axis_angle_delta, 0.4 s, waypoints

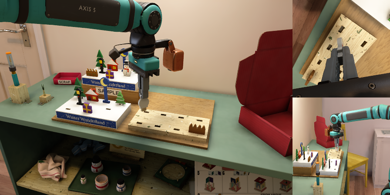R 379 -383 134, -1 0 -100, 92 38 0, 7. Camera -290 -325 454, 89 -9 -45, -10 -99 -1

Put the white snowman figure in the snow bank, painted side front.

position: 2.9 4.2 0.8; rotation: 0.01 -0.01 1.00 47.7; gripper: 0.0
